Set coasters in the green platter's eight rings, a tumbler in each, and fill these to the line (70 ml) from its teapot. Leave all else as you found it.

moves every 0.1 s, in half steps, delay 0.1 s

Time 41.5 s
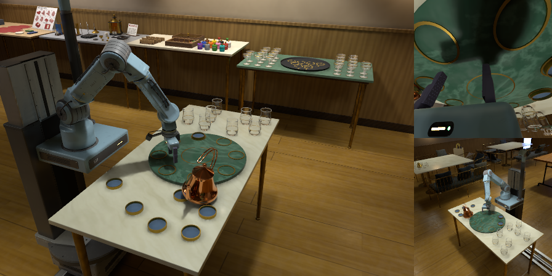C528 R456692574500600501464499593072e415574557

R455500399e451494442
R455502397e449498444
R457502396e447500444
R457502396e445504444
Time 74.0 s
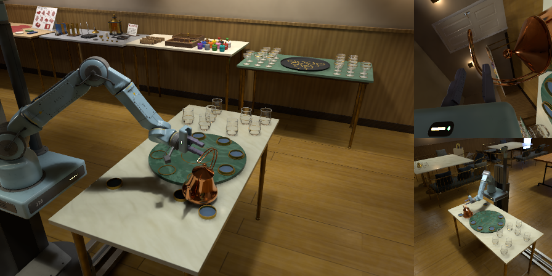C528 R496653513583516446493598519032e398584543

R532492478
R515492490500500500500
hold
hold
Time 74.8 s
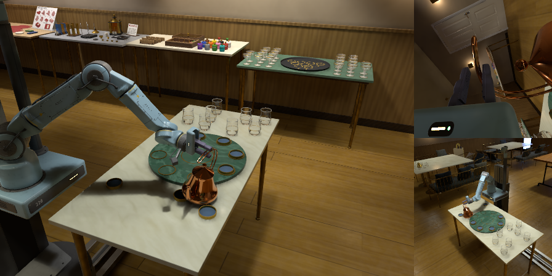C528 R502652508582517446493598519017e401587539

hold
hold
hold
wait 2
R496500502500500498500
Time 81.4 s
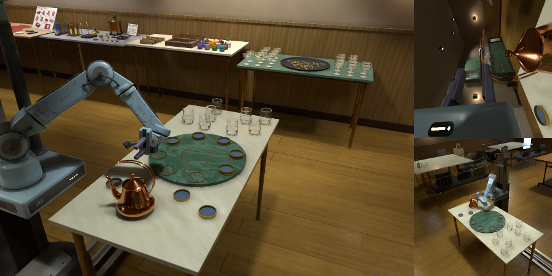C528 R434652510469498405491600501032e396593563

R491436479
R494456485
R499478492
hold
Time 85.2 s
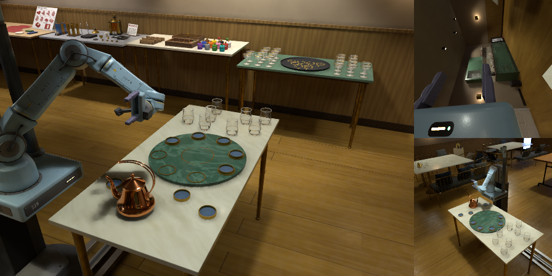C528 R431616502469498405491600501072e378573557

R524534495522502513500
R532548494528502519500
R535556494535502520500
R543568493543500523500
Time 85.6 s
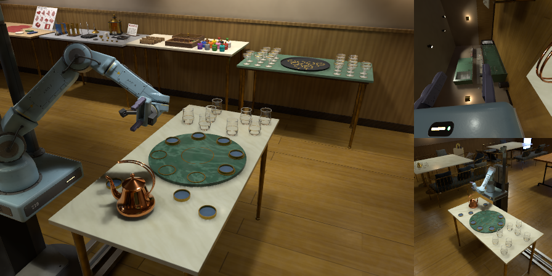C528 R436623502467509406481597516072e383576554

R549578492550496526500e542530469
R556586493556492525500e544536464
R560590497559490523500e547538456
R564592496563486520500e548538446
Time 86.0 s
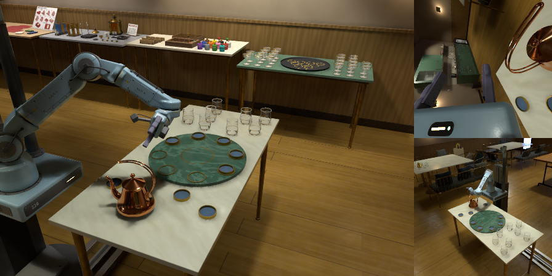C528 R446639500464535414464580548072e392583547

R566592498567482518500e545540440
R568588500568478514500e543542436
R570582499567476506500e538542433
R572572499566476500500e534542429
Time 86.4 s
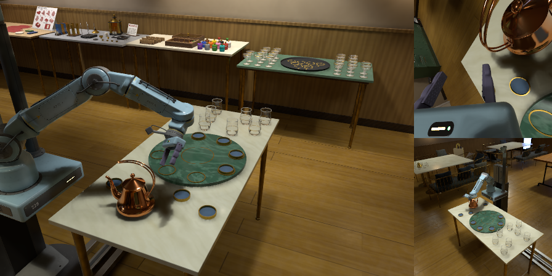C528 R460659500466568435447543573072e403592535

R572560497562474494500e528540430
R572548497557474487500e524536431
R568536494552476483500e518534435
R561524490544480482500e513532440
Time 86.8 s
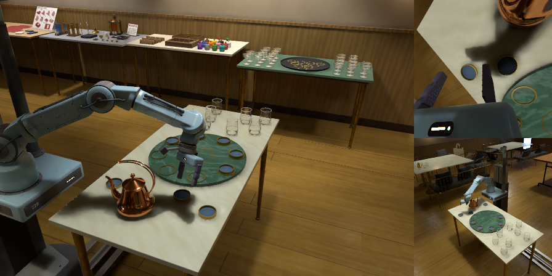C528 R476673499478592467433511574072e409601521

R555516487536482479500e512526446
R547510488530486480500e505520455
R535504490522490483500e506516465
R527500491517492488500e501512474
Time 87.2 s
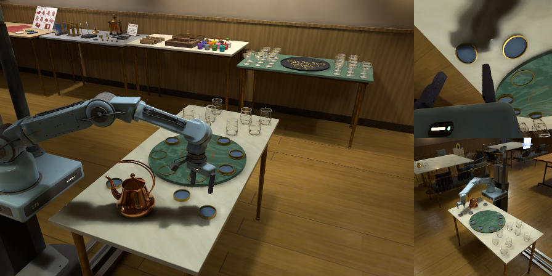C528 R489677497495600494423500564072e412609508

R515500494509496493500
R506500497503500496500
R502500500502500498500
R500498498
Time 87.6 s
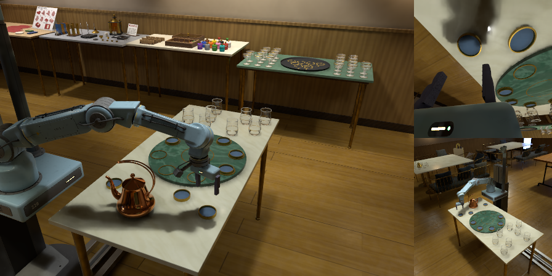C528 R491677496500600500422500562072e412610506

hold
R500502500
R500518500
R500540500
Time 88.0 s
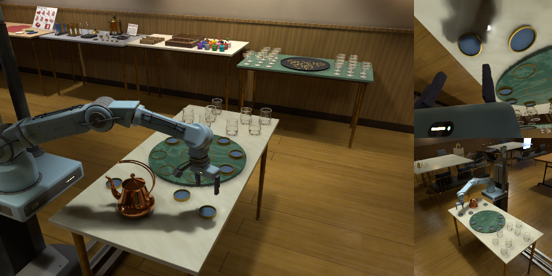C528 R491677495500600500422500562072e412609505

R500562500
R500574500
R498568500500500502500
R500548500
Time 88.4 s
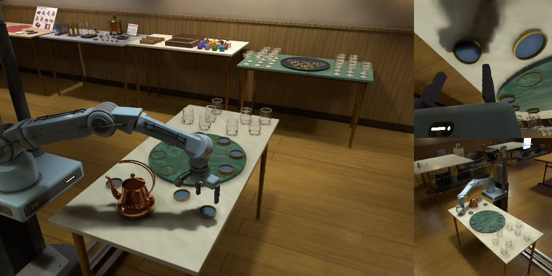C528 R491689495500600500422500562072e414615505

R500526500
R500510500
hold
hold
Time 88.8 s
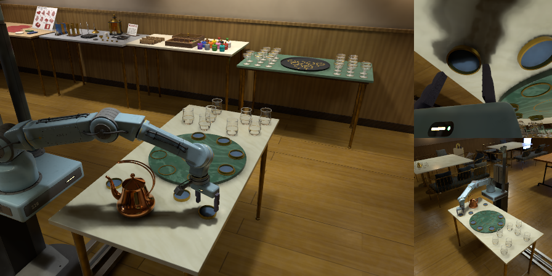C528 R491696495499600500422499562072e415619505

R502516498
R501532496
R501538496
R502528498
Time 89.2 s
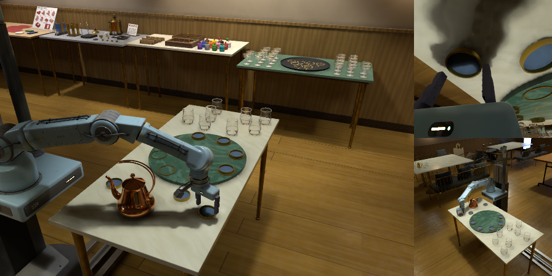C528 R491699495499600500422499562072e415622504

R500516500
hold
hold
R500500500500500500490
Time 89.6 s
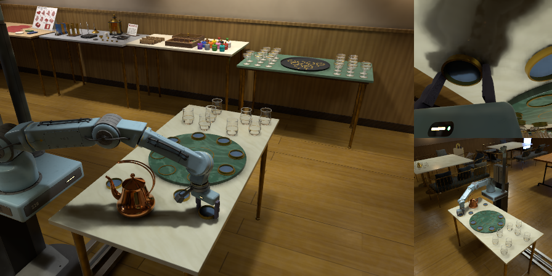C528 R491703495499600500422499562072e416624504

hold
hold
R500502502500500500492
hold
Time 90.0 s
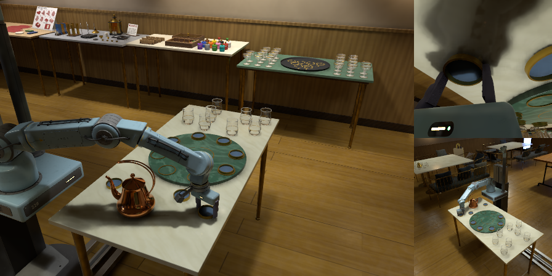C528 R492703495499600500422499562067e416624504

hold
R500498500
R500480504500502500500
R500464514500504500500
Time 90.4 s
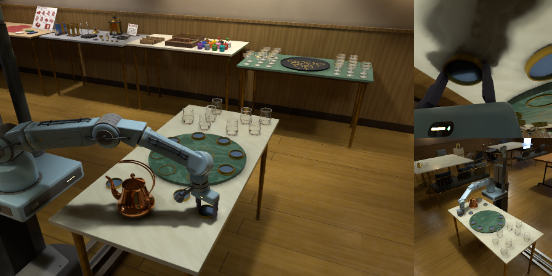C528 R492703495499600500422499562066e416624504

R493466543500512500500
R489480574500520500500
R487484590500524500500
R485482594500524500500
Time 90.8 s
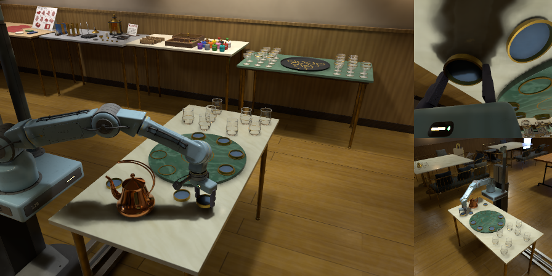C528 R490697506500600500429500570066e415617509

R487478592500524500500
R487474594500524500500
R485476594500526500500
R485482592500526500500
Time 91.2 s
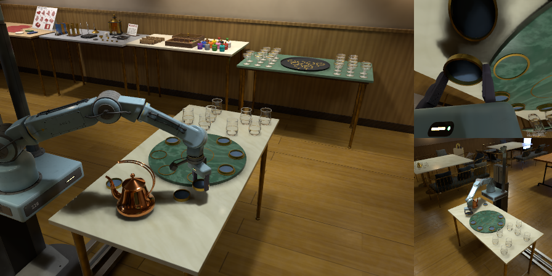C528 R487692527500600500443500582066e413610522

R489496588500524502500
R492504584500522502500
R492508565500518500500
R493506543500514500500
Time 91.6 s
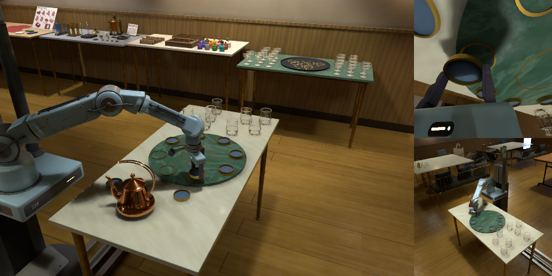C528 R485691545499600500459500591066e411608534

R498502520
hold
hold
hold
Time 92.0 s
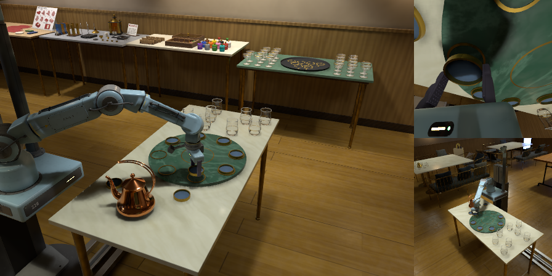C528 R484692549499600500463500593066e410609538

R500518498
R498536496
R500536496
R500522498500500498510
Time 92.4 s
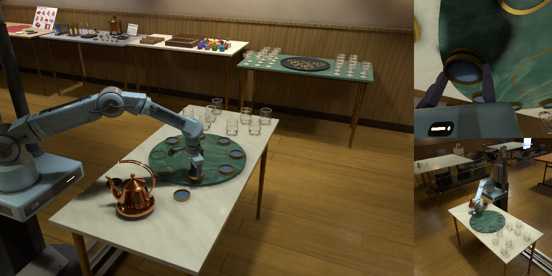C528 R484697549499600500463499593066e411611537

R498512502
R499504504500500500500
hold
R500498500
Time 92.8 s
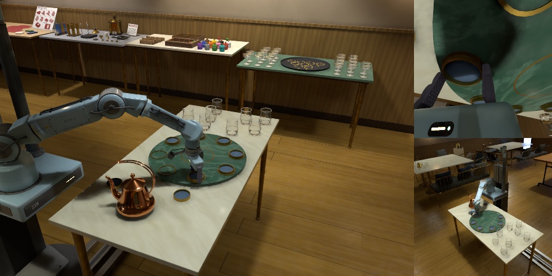C528 R484699549500600500463500593072e411613538

R500482498
R499466492500502500500
R498466468500508500500
R493478442500514500500
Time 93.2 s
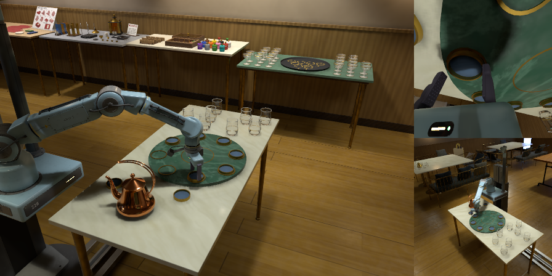C528 R484694548500600500464500593072e411610537

R475494429500520500500
R457504427500522500500
R453512431500522500500
R462514436500520500500e491472479
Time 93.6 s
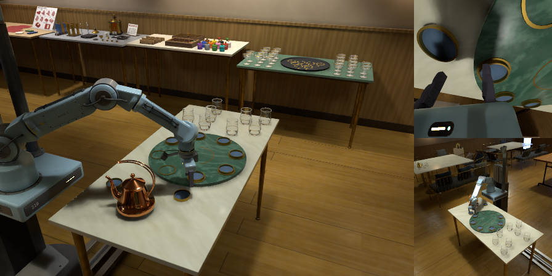C528 R477693533500600500478500598072e408601531

R474512449500514502500
R484508466500510500500
R494506481
hold
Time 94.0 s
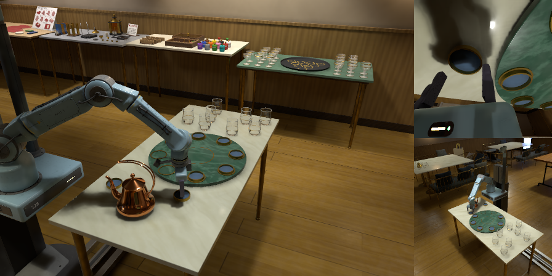C528 R472696523500600501489499599072e407596526

hold
hold
R500516502
R500534502
R500538502
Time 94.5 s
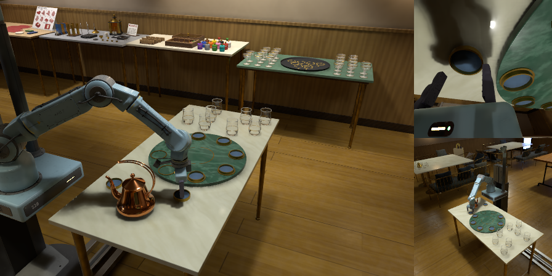C528 R472697523500600500488500599072e407597526

R500530500
R500516500
hold
hold
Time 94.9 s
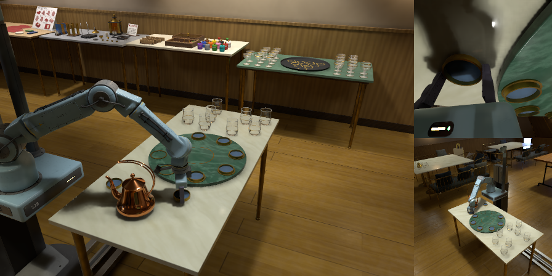C528 R472703523500600500488500599072e409601526

R500500500500500500490
hold
hold
hold
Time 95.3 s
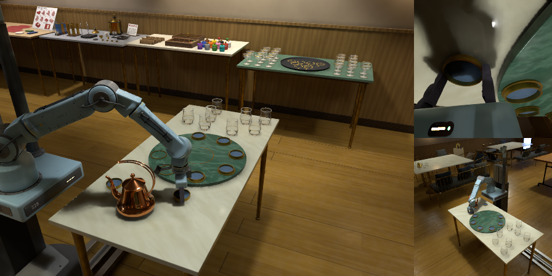C528 R472703523500600500488500599068e409601526

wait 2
R500496502500500500490
R499480504500502500500
R496460513
R484454536500506500500
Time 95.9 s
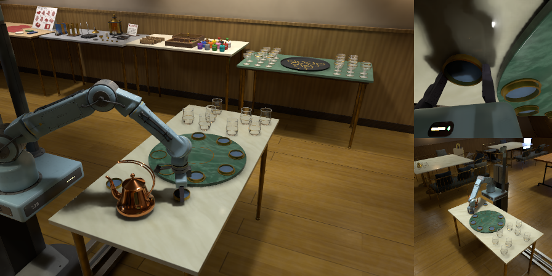C528 R472702524500600501489499599067e408600526

R471458562500512502500
R465466577498516502500
R464472583500516500500
R465478589500520500500
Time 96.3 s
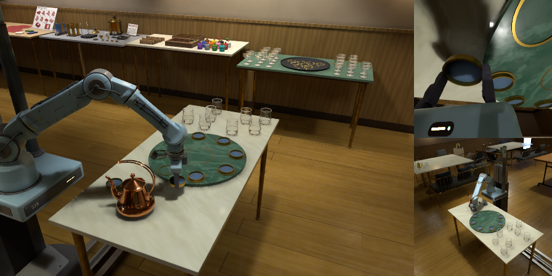C528 R467693535500600500497500600067e403592534

R467484589500520500500
R470498586500516500500
R471508578500512500500
R477512559500508502500
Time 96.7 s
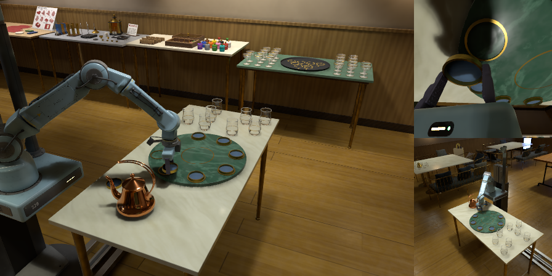C528 R460690554500600500511500599067e397588547

R485510540
R494506519500502500500
R497502506
hold
